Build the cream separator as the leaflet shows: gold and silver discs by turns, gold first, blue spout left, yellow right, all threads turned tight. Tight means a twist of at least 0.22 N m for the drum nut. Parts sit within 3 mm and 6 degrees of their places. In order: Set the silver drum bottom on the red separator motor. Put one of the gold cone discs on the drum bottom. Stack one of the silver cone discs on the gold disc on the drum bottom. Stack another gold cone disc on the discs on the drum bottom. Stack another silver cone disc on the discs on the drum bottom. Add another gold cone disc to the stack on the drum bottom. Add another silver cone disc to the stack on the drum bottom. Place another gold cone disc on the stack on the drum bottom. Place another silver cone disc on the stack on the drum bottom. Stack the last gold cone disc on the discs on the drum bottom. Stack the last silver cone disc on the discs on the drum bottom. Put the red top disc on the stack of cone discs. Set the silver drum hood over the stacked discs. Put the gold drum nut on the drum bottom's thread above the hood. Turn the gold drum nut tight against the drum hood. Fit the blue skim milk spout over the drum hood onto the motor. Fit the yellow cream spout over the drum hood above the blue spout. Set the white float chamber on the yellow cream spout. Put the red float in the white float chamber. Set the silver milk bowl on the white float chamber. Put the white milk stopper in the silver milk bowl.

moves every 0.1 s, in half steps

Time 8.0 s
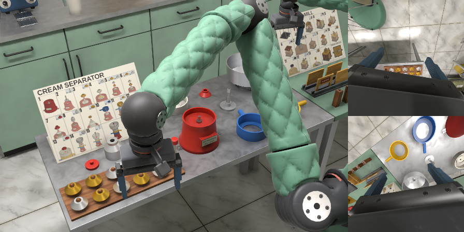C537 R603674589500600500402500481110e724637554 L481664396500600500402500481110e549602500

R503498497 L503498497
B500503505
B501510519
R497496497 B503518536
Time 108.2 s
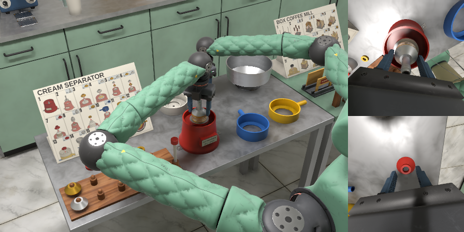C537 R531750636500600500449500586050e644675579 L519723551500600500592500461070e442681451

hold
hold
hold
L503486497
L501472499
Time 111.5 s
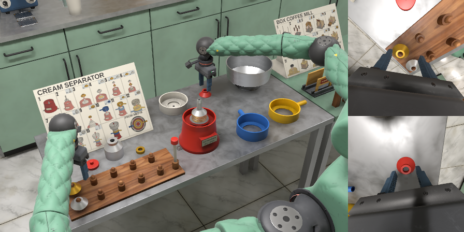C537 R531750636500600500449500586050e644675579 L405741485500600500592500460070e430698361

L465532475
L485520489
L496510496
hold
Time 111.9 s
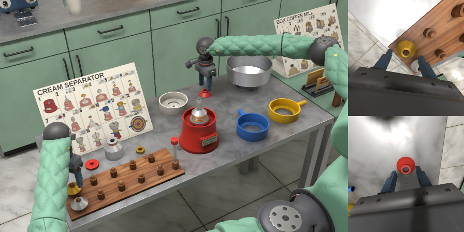C537 R531750636500600500449500586050e644675579 L401745482500600500592500461070e430699359

hold
hold
L503504500
L504514502
L504528502
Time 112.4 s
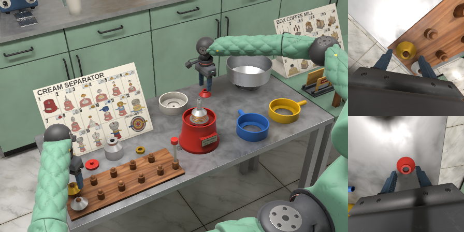C537 R531750636500600500449500586050e644675579 L402748483500600500592500461070e430700359

L503534500
L501530499
L501518499
hold
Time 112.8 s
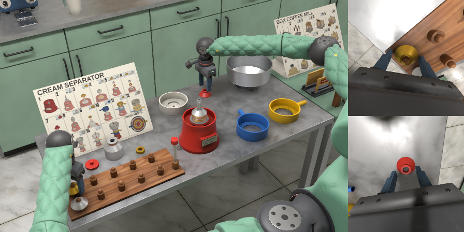C537 R531750636500600500449500586050e644675579 L401754483500600500592500461070e430701359

hold
L503496500500500500460
L503496500500500500460
L503496500500500500460
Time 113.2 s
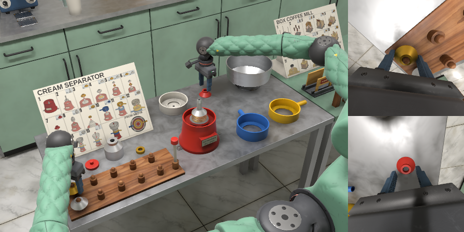C537 R531750636500600500449500586050e644675579 L401754483500600500592500461058e430701359

L503496500500500500490
L501496499500500500490
L503496497501500501490
hold
L503496500500500500500
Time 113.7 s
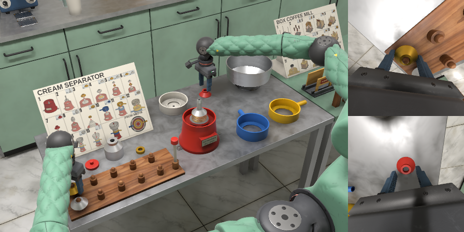C537 R531750636500600500449500586050e644675579 L402754483500600501592501461058e430701358

hold
hold
hold
hold
L503484497
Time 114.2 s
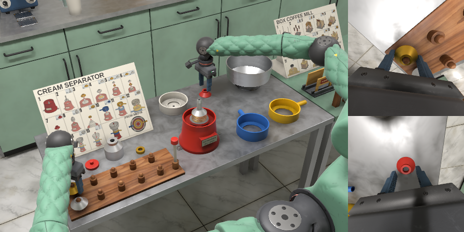C537 R531750636500600500449500586050e644675579 L402754483500600500592500461058e430701359

L504470499e498492515
L510446505e496488520
L519428510e494486527
L541420522e492488534
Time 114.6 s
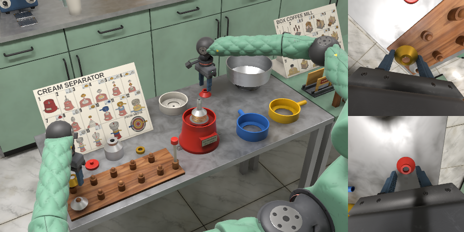C537 R531750636500600500449500586050e644675579 L404743484500600501592500461058e430699359

L563420535e490484546
L578430543e490484552
L585438547e490484557
L592446552e489488563
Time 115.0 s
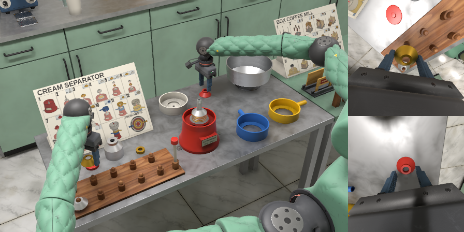C537 R531750636500600500449500586050e644675579 L420729494500600501592501461058e429695367

L593454551e491484565
L596460551
L595462552
L596464554
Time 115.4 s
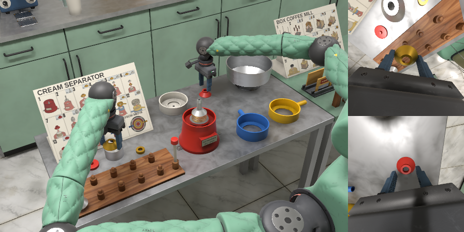C537 R531750636500600500449500586050e644675579 L440721505500600500592500461058e427692380

L596466554e498480585
L599466554e501478588
L599466554e503478591
L599468554e506478591
